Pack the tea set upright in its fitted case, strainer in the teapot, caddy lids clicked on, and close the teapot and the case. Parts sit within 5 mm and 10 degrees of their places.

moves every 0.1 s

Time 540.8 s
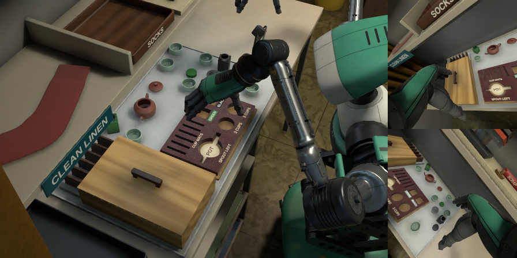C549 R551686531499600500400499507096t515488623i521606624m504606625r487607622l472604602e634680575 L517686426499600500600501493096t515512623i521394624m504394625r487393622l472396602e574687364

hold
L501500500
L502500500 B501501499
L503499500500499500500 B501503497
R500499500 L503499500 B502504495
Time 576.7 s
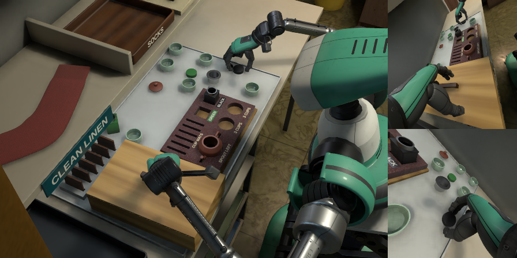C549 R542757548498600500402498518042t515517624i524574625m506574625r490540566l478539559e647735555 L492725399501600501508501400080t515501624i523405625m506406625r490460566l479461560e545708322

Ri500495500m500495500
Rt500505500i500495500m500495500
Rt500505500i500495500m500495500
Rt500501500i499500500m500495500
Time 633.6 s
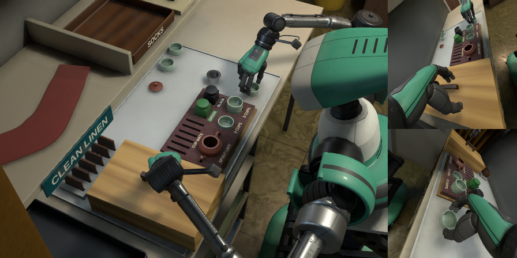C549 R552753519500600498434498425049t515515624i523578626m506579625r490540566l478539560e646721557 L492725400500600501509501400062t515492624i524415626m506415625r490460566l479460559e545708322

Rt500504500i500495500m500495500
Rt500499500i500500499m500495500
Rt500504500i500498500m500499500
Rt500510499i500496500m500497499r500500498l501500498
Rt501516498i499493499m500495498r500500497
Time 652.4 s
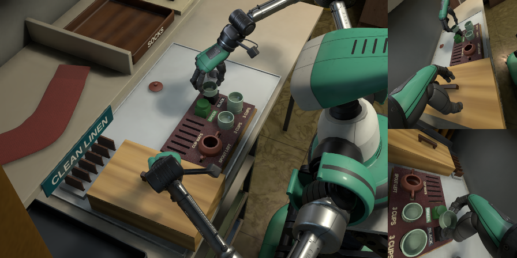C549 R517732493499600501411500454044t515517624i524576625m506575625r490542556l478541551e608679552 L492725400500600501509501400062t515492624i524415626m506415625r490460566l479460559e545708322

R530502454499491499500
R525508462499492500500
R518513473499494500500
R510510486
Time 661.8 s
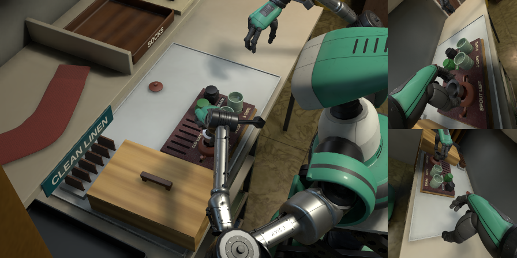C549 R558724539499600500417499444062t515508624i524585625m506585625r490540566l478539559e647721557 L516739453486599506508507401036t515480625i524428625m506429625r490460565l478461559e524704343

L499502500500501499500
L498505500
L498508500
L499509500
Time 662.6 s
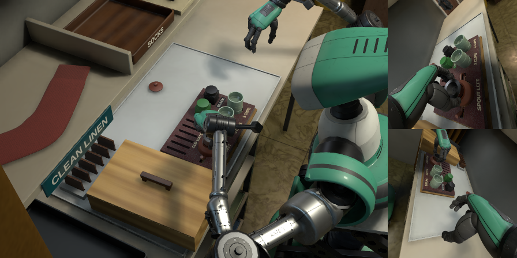C549 R558724539499600500417499444062t515508624i524585625m506585625r490540566l478539559e647721557 L516744453487599506507507400036t515480625i524428625m506429625r490460565l478461559e523706343

hold
hold
L500493500
L500487500
L500488500
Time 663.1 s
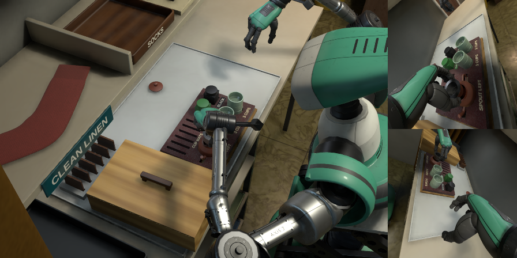C549 R558724539499600500417499444062t515508624i524585625m506585625r490540566l478539559e647721557 L516741453487599506507507401036t515480625i524428625m506429625r490460565l478461559e523705343

hold
hold
hold
L499500500499500492500
L498500500498500486500
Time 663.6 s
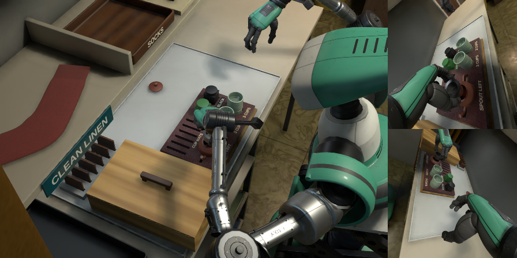C549 R558724539499600500417499444062t515508624i524585625m506585625r490540566l478539559e647721557 L516740453491599505507506400036t515480625i524428625m506429625r490460565l478461559e523705343

L498500500498500488500
L499499500
hold
hold
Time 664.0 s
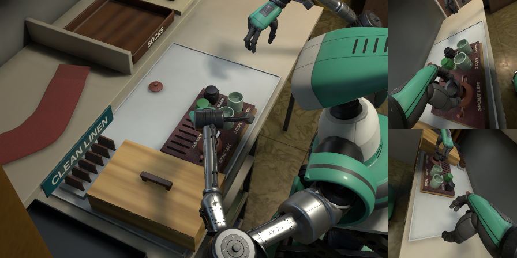C549 R558724539499600500417499444062t515508624i524585625m506585625r490540566l478539559e647721557 L516740453501600504508504400036t515480625i524428625m506429625r490460565l478461559e522706345

hold
hold
L500502500
L500505500500499501500
L500508500
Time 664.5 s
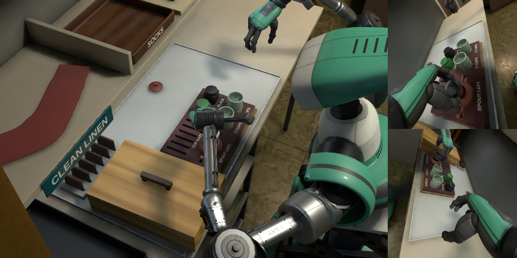C549 R558724539499600500417499444062t515508624i524585625m506585625r490540566l478539559e647721557 L516741453501600504508504400036t515480625i524428625m506429625r490460565l478461559e522706345

L500509500
L500507500
L500504500
hold
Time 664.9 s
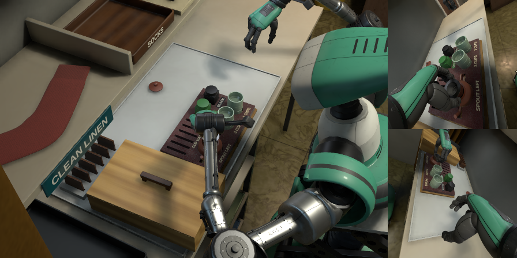C549 R558724539499600500417499444062t515508624i524585625m506585625r490540566l478539559e647721557 L516744453501600504509504400036t515480625i524428625m506429625r490460565l478461559e522707344

L500501499
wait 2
L500501500t499500500
L500502500t500501500
Li500499500m500499500
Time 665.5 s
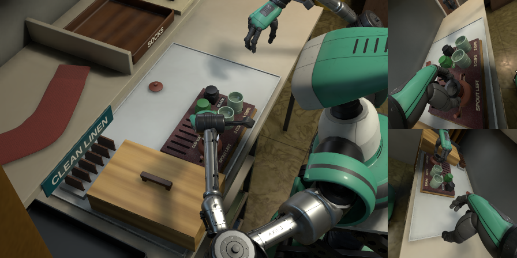C549 R558724539499600500417499444062t515508624i524585625m506585625r490540566l478539559e647721557 L516744453500600504509504400036t515479624i524428625m506429625r490460565l478461559e522707344

L500503500t500502500i500498500m500498500
Lt500503500i500497500m500497500
L500504500t500504500i500497500m500497500
Lt500507500i500495500m500494500
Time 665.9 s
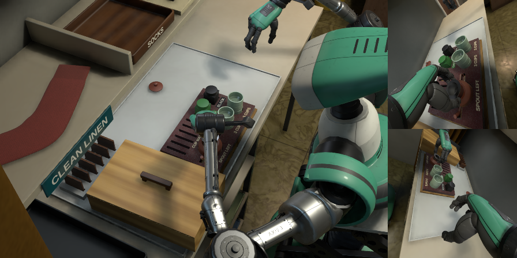C549 R558724539499600500417499444062t515508624i524585625m506585625r490540566l478539559e647721557 L516744453500600504509504400040t515480624i524425625m506426625r490460565l478461559e522707344

L500501499t500514500i500491500m500490500r500500501
L500492499t500515500i500492500m500491500
L500483500t500514500e501490500
L500476500t500502500l501500501e500490503
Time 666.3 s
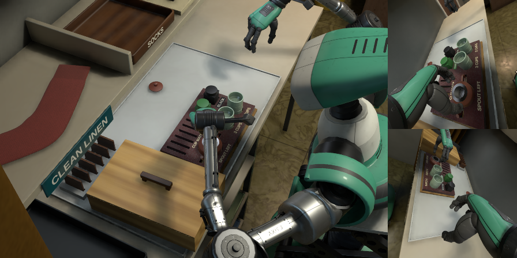C549 R558724539499600500417499444062t515508624i524585625m506585625r490540566l478539559e647721557 L515740453500600504509504400065t515496624i524416625m507416625r490460566l478461559e522705345

L501478500t500497500e500491503
L501486500t500495500
hold
hold
hold
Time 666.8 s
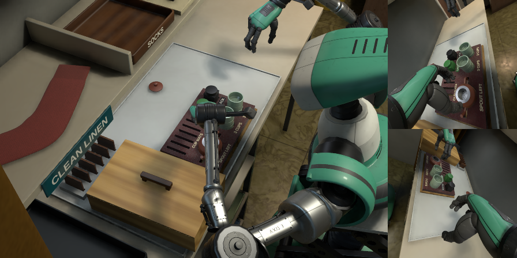C549 R558724539499600500417499444062t515508624i524585625m506585625r490540566l478539559e647721557 L516735453500600504509504400060t515491624i524416625m507416625r490460566l479461560e522703345

Li499499500m500501500
Lt500505501i498493501m499511497
Lt500512501i495486500m498532479
Lt500517499i494485499m499537461
Lt500515498i494486497m501524457
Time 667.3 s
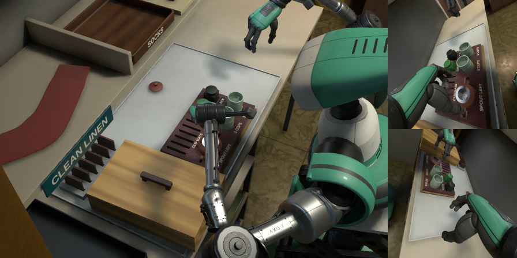C549 R558724539499600500417499444062t515508624i524585625m506585625r490540566l478539559e647721557 L516735453500600504509504400062t515503625i519402626m505448603r490460566l479461560e522703345

Li496492498m501509472
Lm501501490
Lm501501496
Lm500500498
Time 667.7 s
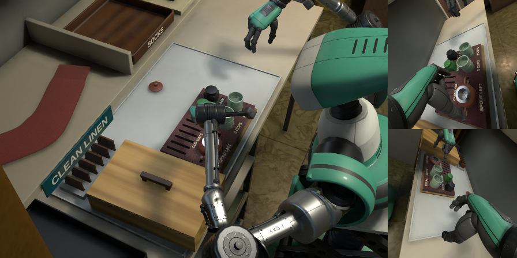C549 R558724539499600500417499444062t515508624i524585625m506585625r490540566l478539559e647721557 L516735453500600504509504400071t515512623i515394624m506456575r490460566l479461560e522703345

L493499500500498500500t500490502i500505502
L480497501500493500500i500511502
L468497502499488500500t500492501i500511501
L460497502499484500500t500496500i500505500
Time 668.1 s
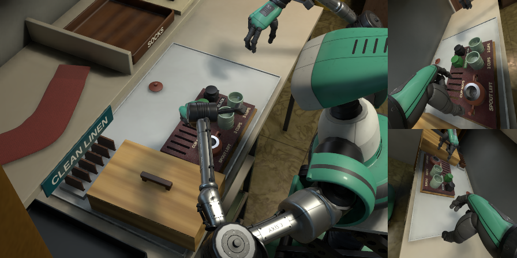C549 R558724539499600500417499444062t515508624i524585625m506585625r490540566l478539559e647721557 L506735453500600503520503402056t515502625i515406626m506456574r490460566l479461560e522703346

L456498502499482500500t500497500i500504500
L454498502500482500500t500497500
L454499502500482500500t500499500e495494512
L454500502500482500500t500494500i500506500m500500498r500500499l500499498
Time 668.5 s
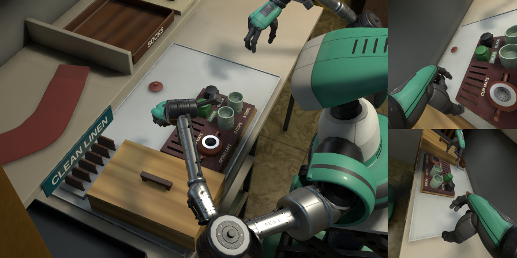C549 R558724539499600500417499444062t515508624i524585625m506585625r490540566l478539559e647721557 L487734453501600503545502411051t515499625i515409626m506456574r490460566l479461560e519702350

L454499502499482501500t500501500i500499500m501500500r500500501l500499500
L454500502499482501500t500496500i500504500m500500499r500499500l500500499
L454499503500482501500t500501500i500497500m500500501r500500501l500500501
L454499503500482500500e493493522
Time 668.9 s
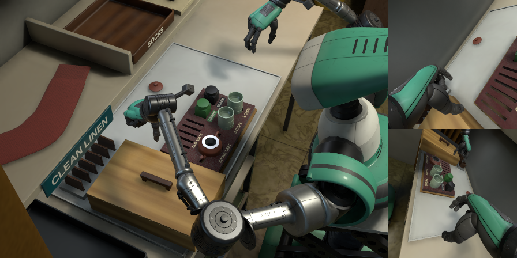C549 R558724539499600500417499444062t515508624i524585625m506585625r490540566l478539559e647721557 L468734454500600502566501425048t515497625i515410626m506456574r490460566l478461559e516701357

L455499502499482500500
L454499502499482501500
L454502502499482501500
L454502503499482501500
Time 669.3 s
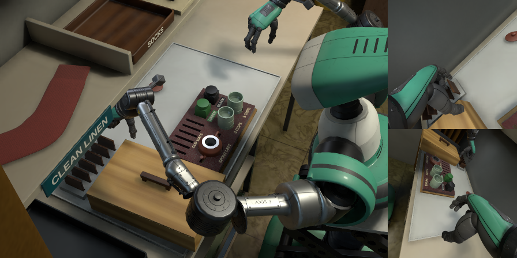C549 R558724539499600500417499444062t515508624i524585625m506585625r490540566l478539559e647721557 L449734454501600501583500444050t515498625i515408626m506456574r490460566l478461560e513699368

L460506503499484501500
L469513502500488501500
L481515501500493501500
L492509500
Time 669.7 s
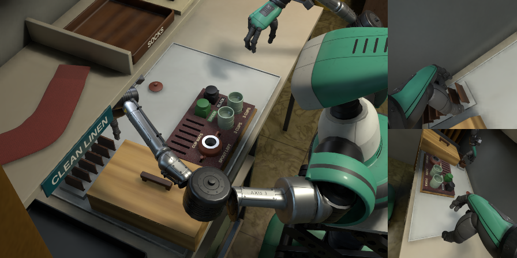C549 R558724539499600500417499444062t515508624i524585625m506585625r490540566l478539559e647721557 L437739455501600500590500457050t515498625i515408626m506456574r490460566l478461560e511700378

L499501500500499501500e500497501
Le501497498
hold
L500500500
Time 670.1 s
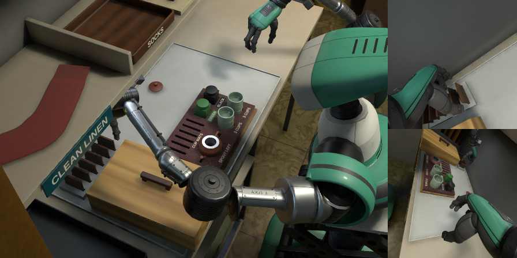C549 R558724539499600500417499444062t515508624i524585625m506585625r490540566l478539559e647721557 L437739455500600501590500457050t515498625i515408626m506456574r490460566l478461560e511700378

L500504500
L500511500
L500516499501500501500
L500518499
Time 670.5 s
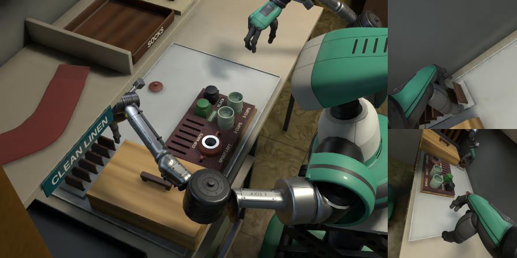C549 R558724539499600500417499444062t515508624i524585625m506585625r490540566l478539559e647721557 L437743454499600501590501457050t515498625i515408626m506456574r490460566l478461560e511702377

L500514500
hold
hold
L501499500
hold
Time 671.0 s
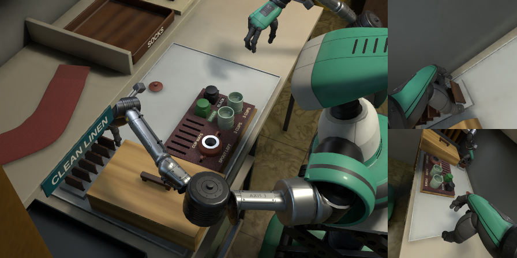C549 R558724539499600500417499444062t515508624i524585625m506585625r490540566l478539559e647721557 L437746455499600501590501457050t515498625i515408626m506456574r490460566l478461560e511703376

Lt500497500i500503500
hold
Li500503500
Lt500497500i500503500
Li500503500
Lt500497500i500503500
Lt500497500i500503500
Li500504500
Lt500497500
Lt500502500i500499500
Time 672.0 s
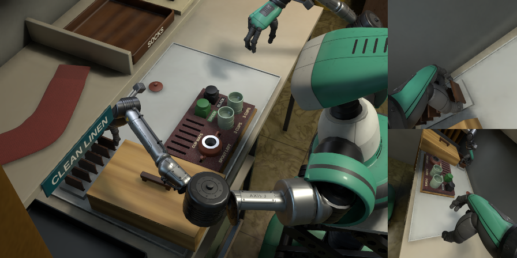C549 R558724539499600500417499444062t515508624i524585625m506585625r490540566l478539559e647721557 L437746455499600501590501457041t515492625i515416626m506456574r490460566l478461560e511703376

Lt500494500i500506500m500500499r500500499l501500499
Lt501485499i501515499m500500497r500500497l500500497
Lt501478498i501522497l501500497
Lm500500497r500500497
L500492500t501478497i502522496m500500497r500500497l501499498
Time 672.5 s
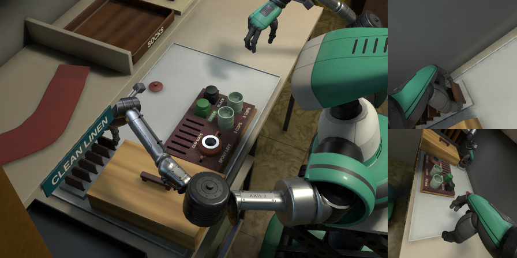C549 R558724539499600500417499444062t515508624i524585625m506585625r490540566l478539559e647721557 L437746455499600501590501457037t515490625i515419626m506456570r490460563l479460557e511703376

L500479500t501477496m500500497r500500497l500500498
L510471503m500500497r500500497l500500498e503485499
L527473508500500501500m500500497r500500497l500500498e504483493
L541481512501500502500e504486488
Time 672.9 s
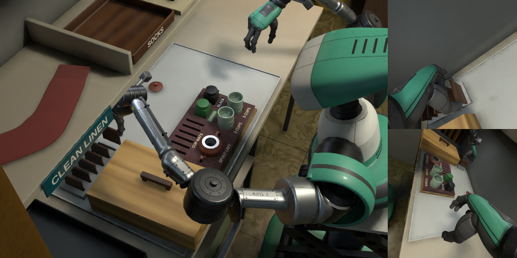C549 R558724539499600500417499444062t515508624i524585625m506585625r490540566l478539559e646721557 L444736457498600502590502457037t515490624i515419625m506456567r490460559l479460554e512698375

L549490515m500500497r500499497l500499498e504490488
L552495516501500501500e504491490
L553498516501500502500
L553498516501500502500m500499498r500499499l500499499
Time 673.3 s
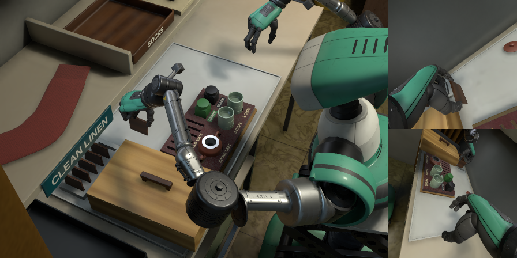C549 R558724539499600500417499444062t515508624i524585625m506585625r490540566l478539559e647721557 L465734464495600504590506457037t515490624i515419625m506456564r490459557l478459552e514695371

L553497516501500501500
L553497516501500501500
L553497517501500501500t502478497r499498499e503488509
L553498517501501501500
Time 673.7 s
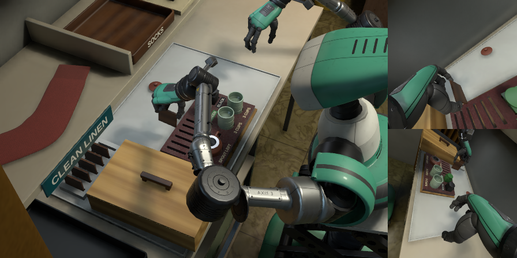C549 R558724539499600500417499444062t515508624i524585625m506585625r490540566l478539559e646721557 L487733471493600505590509458038t515490624i515419625m506455563r490458556l478458551e514691372

L553498516501500501500
L547503514501500501500
L536509511
L522511507
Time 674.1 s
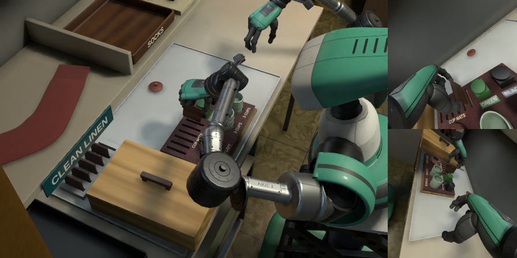C549 R558724539499600500417499444062t515508624i524585625m506585625r490540566l478539559e647721557 L504735477491599506590511458038t515490624i515419625m506455563r490457556l478458551e514689379

L510506503500500500500
hold
hold
hold
L499502500499501501500
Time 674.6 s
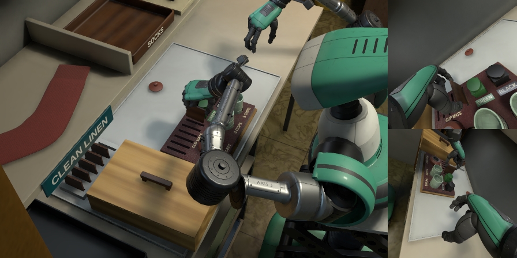C549 R558724539499600500417499444062t515508624i524585625m506585625r490540566l478539559e647721557 L505736477491599506590511458038t515490624i515419625m506455563r490457556l478458551e514689381

L499505500498501502500e501497502
L499505500
L500503500
L500501500
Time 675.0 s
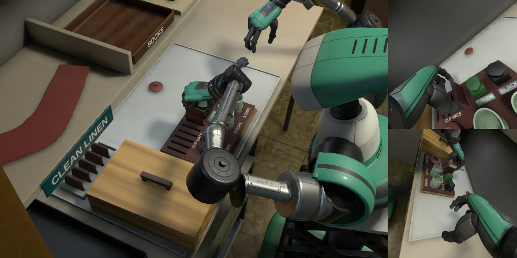C549 R558724539499600500417499444062t515508624i524585625m506585625r490540566l478539559e646721557 L505738477489599505589512457038t515490624i515419625m506455563r490457556l478458551e514688381

hold
hold
L500502500
L501504499
L502504498
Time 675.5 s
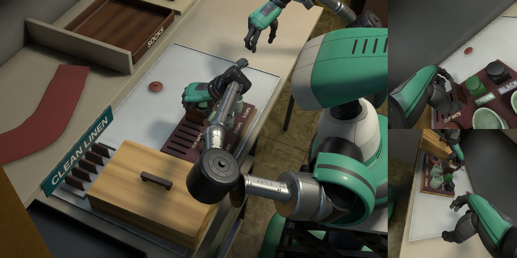C549 R558724539499600500417499444062t515508624i524585625m506585625r490540566l478539559e646721557 L505739477489599505589512457038t515490624i515419625m506455563r490457556l478458551e514689381

L502503498500500499500
L500504500498500495500
L497506502496500492500
L496508503497500493500
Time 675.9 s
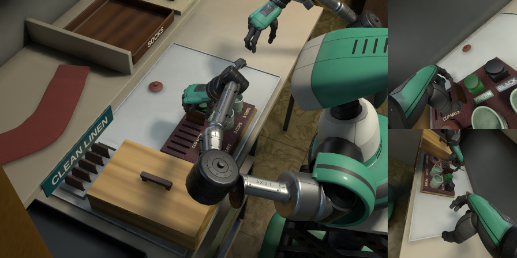C549 R558724539499600500417499444062t515508624i524585625m506585625r490540566l478539559e646721557 L505741477495600502590505457038t515489624i515418625m506455563r490457556l478458551e514690382

L497508502498500496500
L499506501
L500504500
hold
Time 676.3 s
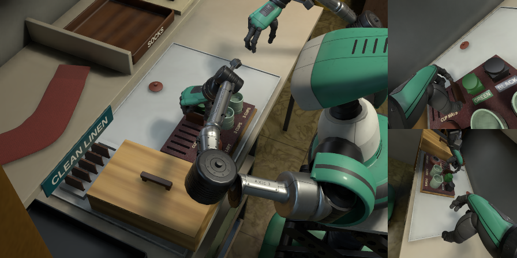C549 R558724539499600500417499444062t515508624i524585625m506585625r490540566l478539559e646721557 L504744478499600500590501456038t515490624i515419625m506455563r490457556l478458551e513692383

hold
L500500500
hold
Lt500483498i501517498
L500501500t500494500i500506500
Lt500501500i500499500
Lt500501500i500499500
Lt500501500i500498500
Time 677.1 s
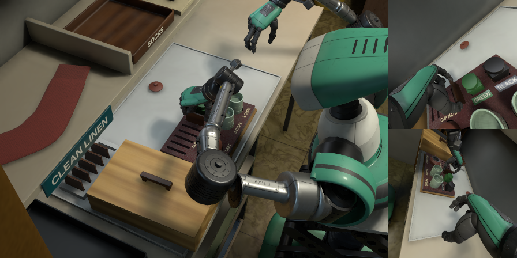C549 R558724539499600500417499444062t515508624i524585625m506585625r490540566l478539559e646721557 L504744478499600500590501457041t515492624i515417625m506455563r490457556l478458551e513692383

Lt500502500i500498500
L500496499t500505500i500494500m500501502r500501501l500501501
L500485499t500506500i500493500m500501506r500501502l500500503
L497474499m500502507r500502506l501502505e504489496
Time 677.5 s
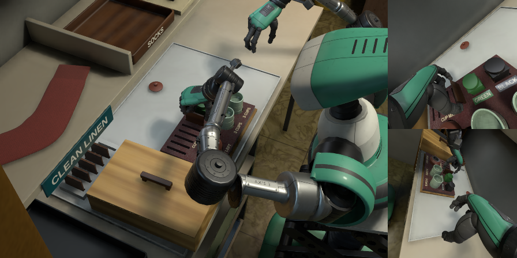C549 R558724539499600500417499444062t515508624i524585625m506585625r490540566l478539559e646721557 L504742478499600500590501456047t515496624i515411626m506456565r490458557l478459552e513691383

L484473494t500502500m500501507r500501504l501501503e504490491
L468479487m500500505r501503504l501502504
L456489481m500499504r500502503
L451494480r500501503l501501503
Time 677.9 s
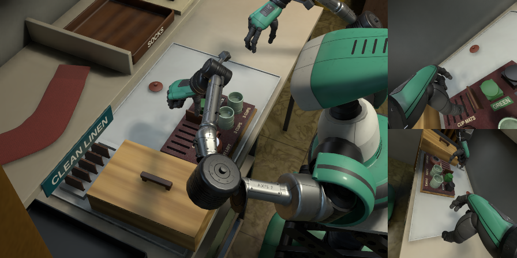C549 R558724539499600500417499444062t515508624i524585625m506585625r490540566l478539559e646722557 L493734473499600500590501456050t515498624i515409626m506457573r490461563l479461558e514690377

L451498480l500500502
L451498480r500499501e500506485
L451497480r500499501e501504488
L451497479501499500500r500499501
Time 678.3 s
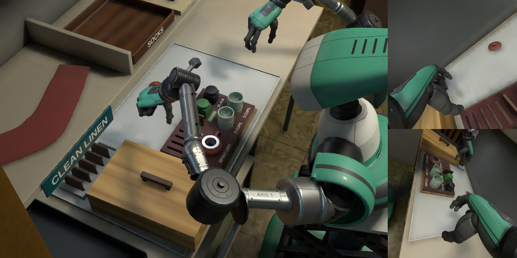C549 R558724539499600500417499444062t515508624i524585625m506585625r490540566l478539559e647721557 L473733464499600500590501456050t515498624i515409626m506456574r490460565l478461559e514693371

L451498480r500499501
L451498480500500500500
L451498480
L452498480
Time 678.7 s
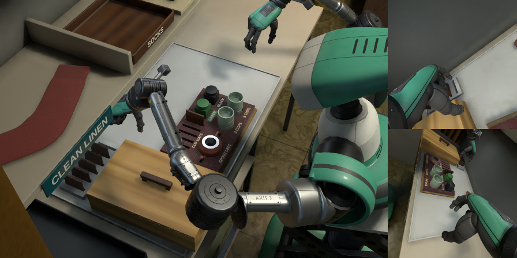C549 R558724539499600500417499444062t515508624i524585625m506585625r490540566l478539559e647721557 L452732456500600501590501457050t515498624i515409626m506456574r490460566l478461560e513696370

L453499480
L456502482e497502512
L469513487
L484521493
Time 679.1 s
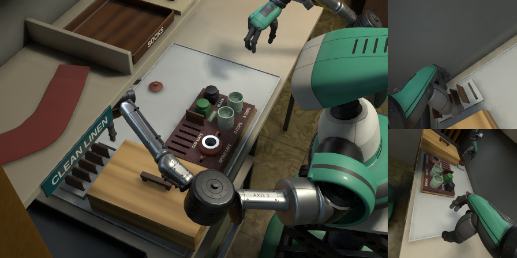C549 R558724539499600500417499444062t515508624i524585625m506585625r490540566l478539559e647721557 L435734448499600501590501457050t515498624i515409625m506456574r490460566l478461560e512698374

L495518498
L499506499500499500500
hold
hold
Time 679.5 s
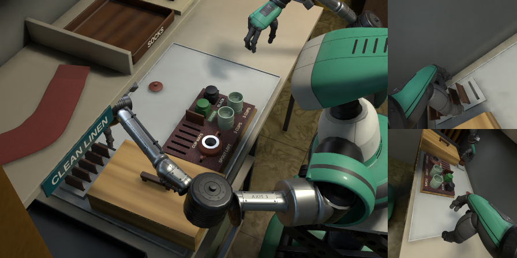C549 R558724539499600500417499444062t515508624i524585625m506585625r490540566l478539559e647721557 L434738447500600501590501457050t515498624i515409625m506456574r490460566l478461560e512700374

hold
hold
L500508500
L500516500
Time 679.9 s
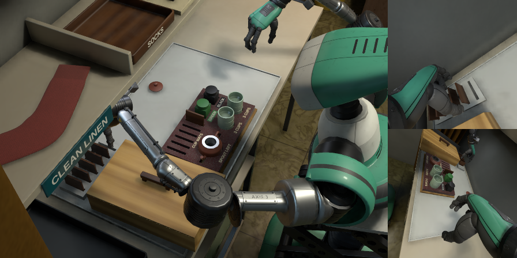C549 R558724539499600500417499444062t515508624i524585625m506585625r490540566l478539559e647721557 L434740447500600501590501457050t515498624i515409625m506456574r490460566l478461560e512701374

L501520500500501500500
L501517500
L500511500
hold
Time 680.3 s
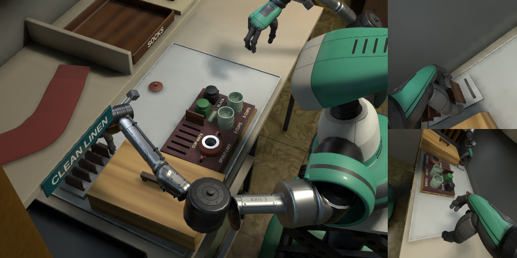C549 R558724539499600500417499444062t515508624i524585625m506585625r490540566l478539559e647721557 L434746447499600501590501457050t515498624i515409625m506456574r490460566l478461560e511704373

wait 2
Lt500497500i500502500
Lt500495500i500504500
Lt500495500i500504500
Lt500495500i500505500
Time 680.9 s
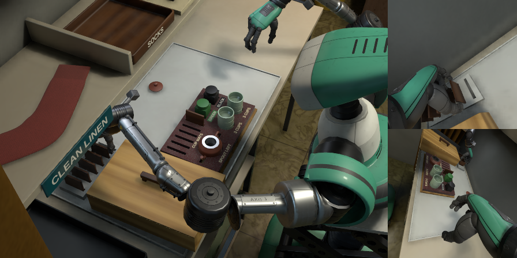C549 R558724539499600500417499444062t515508624i524585625m506585625r490540566l478539559e647721557 L434746447499600501590501457044t515494624i515413625m506456574r490460566l478461560e511704373

Lt500495500i500505500
Lt500496500i500505500
Lt500496500i500505500
Lt500496500
Lt501487499i501512499m500500498r500500498l501500498
Lt502479498i502520498m500500497r500500497
L501498500t501478497i502521497m500500497r500500497l501500497
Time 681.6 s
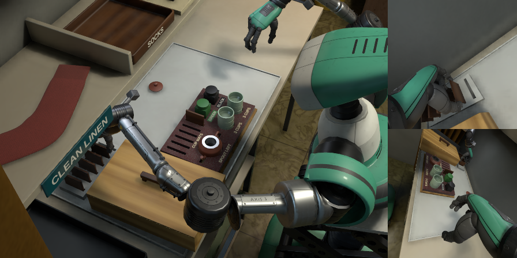C549 R558724539499600500417499444062t515508624i524585625m506585625r490540566l478539559e647721557 L434746447499600501590501457037t515489624i515418625m506456572r490460564l479461558e511704373

L501486500t501477497i502523497m500500497r500500497
L501473501m500500497r500500497l501500497
L503463506m500500497r500500497
L508462514m500500497r500500497l500500498e502483513
